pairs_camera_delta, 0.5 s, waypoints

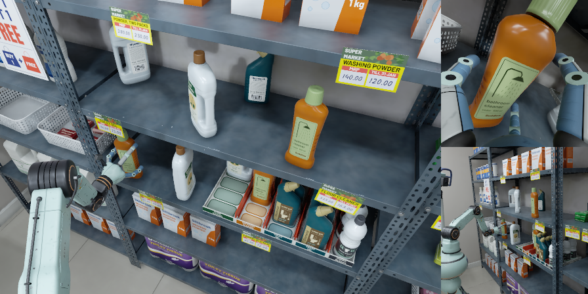R -378 32 1327, 42 -64 65, 91 30 -29, 134, tips 0 -72 147, 67 39 147, -66 39 147. Base. Camera 1071, 0 -72 -69

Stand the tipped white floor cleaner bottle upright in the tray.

position x=-9 y=+18 z=-18 grip=-1 thumb thumb_x=+0 thumb_y=+1 thumb_z=+0 index index_x=+0 index_y=+0 index_z=+0 middle middle_x=+0 middle_y=+0 middle_z=+0 | base forward=+0 left=+0 turn_left=+0.0
